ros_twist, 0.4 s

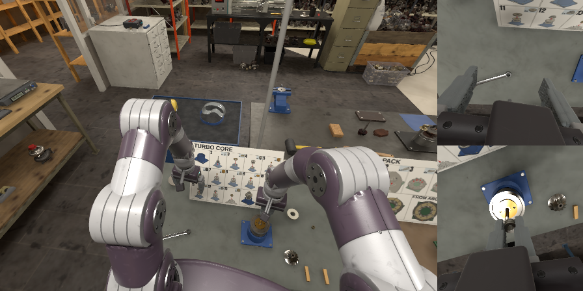R 393 -53 1087, 1 0 -100, 1 -100 0, 16. L 411 260 1094, 1 0 -100, 1 -100 0, 94. Base. Camera 20 24 1787, 67 19 -72, 28 -96 0

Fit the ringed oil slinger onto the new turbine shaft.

right_twist: {linear: {x: -0.016, y: 0.012, z: -0.021}, angular: {x: 0.00, y: 0.00, z: 0.00}}
right_gripper: {position: 0.000}
left_twist: {linear: {x: 0.001, y: 0.001, z: 0.000}, angular: {x: 0.00, y: 0.00, z: 0.00}}
left_gripper: {position: 0.094}
cmd_vel: {linear: {x: 0.000, y: 0.000}, angular: {z: 0.000}}
